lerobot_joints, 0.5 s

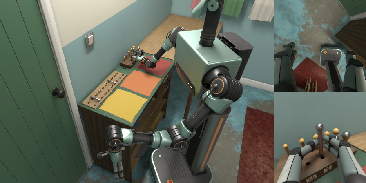R joints -51 59 81 128 68 61, 218 -795 890, 41 -91 -3, -91 -41 0, 5, tips 0 -11 144, 12 11 146, -12 11 146. L joints 28 0 88 0 -115 90, 545 237 894, 0 0 -100, 0 -100 0, 126, tips 0 75 145, 12 -74 147, -12 -74 147. Torso joints 741. Base. Camera 581 764 1828, -19 -73 -66, -97 24 1
{"right_j1.pos": -50.7, "right_j2.pos": 58.7, "right_j3.pos": 80.7, "right_j4.pos": 128.2, "right_j5.pos": 68.0, "right_j6.pos": 60.6, "right_grip.pos": 4, "right_thumb_x.pos": 0.0, "right_thumb_y.pos": -10.7, "right_thumb_z.pos": 144.3, "right_index_x.pos": 11.5, "right_index_y.pos": 11.5, "right_index_z.pos": 146.3, "right_middle_x.pos": -11.5, "right_middle_y.pos": 11.4, "right_middle_z.pos": 146.3, "left_j1.pos": 27.7, "left_j2.pos": 0.0, "left_j3.pos": 87.7, "left_j4.pos": 0.0, "left_j5.pos": -115.3, "left_j6.pos": 90.0, "left_grip.pos": 100, "left_thumb_x.pos": 0.0, "left_thumb_y.pos": 75.1, "left_thumb_z.pos": 145.4, "left_index_x.pos": 11.5, "left_index_y.pos": -74.1, "left_index_z.pos": 146.5, "left_middle_x.pos": -11.5, "left_middle_y.pos": -74.1, "left_middle_z.pos": 146.5, "t1.pos": 741.3, "forward.pos": 0.0, "left.pos": 0.0, "turn_left.pos": 0.0}

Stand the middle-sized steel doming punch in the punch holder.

{"right_j1.pos": -47.6, "right_j2.pos": 55.9, "right_j3.pos": 78.3, "right_j4.pos": 126.0, "right_j5.pos": 66.6, "right_j6.pos": 59.5, "right_grip.pos": 0, "right_thumb_x.pos": 0.0, "right_thumb_y.pos": 9.1, "right_thumb_z.pos": 133.5, "right_index_x.pos": 11.5, "right_index_y.pos": -6.9, "right_index_z.pos": 137.9, "right_middle_x.pos": -11.5, "right_middle_y.pos": -6.5, "right_middle_z.pos": 138.3, "left_j1.pos": 27.7, "left_j2.pos": 0.0, "left_j3.pos": 87.7, "left_j4.pos": 0.0, "left_j5.pos": -115.3, "left_j6.pos": 90.0, "left_grip.pos": 100, "left_thumb_x.pos": 0.0, "left_thumb_y.pos": 75.2, "left_thumb_z.pos": 145.4, "left_index_x.pos": 11.5, "left_index_y.pos": -74.1, "left_index_z.pos": 146.5, "left_middle_x.pos": -11.5, "left_middle_y.pos": -74.1, "left_middle_z.pos": 146.5, "t1.pos": 741.3, "forward.pos": 0.0, "left.pos": 0.1, "turn_left.pos": 0.0}
